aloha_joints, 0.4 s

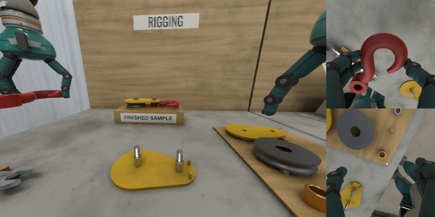R joints 105 79 -79 129 -73 84 48, 342 -204 128, 0 0 -100, -91 -41 0, 124, tips 0 -71 146, 12 70 147, -12 70 147. L joints 75 76 -45 95 -86 105 -13, 470 349 140, -1 -1 -100, 64 -77 0, 68, tips 0 47 145, 12 -39 147, -12 -38 147. Torso joints 478. Base. Head 4 14. Camera 201 7 174, 97 7 -24, 7 -100 0
[1.312, 1.323, -0.791, 1.655, -1.494, 1.828, -0.231, 0.54, 0.000, 0.047, 0.145, 0.012, -0.039, 0.147, -0.012, -0.038, 0.147, 1.826, 1.371, -1.381, 2.258, -1.268, 1.474, 0.840, 0.98, 0.000, -0.071, 0.146, 0.012, 0.070, 0.147, -0.012, 0.070, 0.147, 0.478, 0.000, 0.000, 0.000, 0.068, 0.245]

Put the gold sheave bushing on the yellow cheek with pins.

[1.315, 1.322, -0.791, 1.653, -1.493, 1.833, -0.231, 0.42, 0.000, 0.020, 0.141, 0.012, -0.018, 0.143, -0.012, -0.018, 0.143, 1.806, 1.368, -1.389, 2.267, -1.292, 1.459, 0.845, 0.73, 0.000, -0.057, 0.146, 0.012, 0.051, 0.147, -0.012, 0.051, 0.147, 0.478, 0.000, 0.000, 0.000, 0.067, 0.245]
